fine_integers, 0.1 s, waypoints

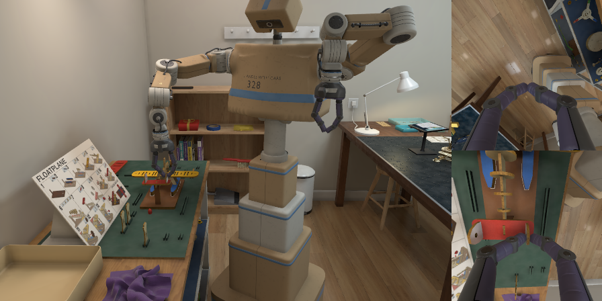R 462 -265 156, -3 5 -100, -49 87 6, 4, tips 0 -9 145, 0 12 146. L 347 322 392, 0 0 -100, 0 -100 0, 0, tips 0 9 145, 0 -5 146. Base. Camera 1414 598 667, -81 -50 -31, -52 85 -1
46200,-26502,15567,8013,-30199,-931,379,0,-870,14498,0,1169,14605,34718,32176,39219,31415,-1,-36,0,0,857,14498,0,-493,14622,0,0,0

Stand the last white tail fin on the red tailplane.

46200,-26510,15565,8015,-30204,-861,869,0,-1227,14456,0,1359,14573,34733,32149,39221,31418,-1,-20,18,0,632,14409,0,-91,14436,-2,1,0
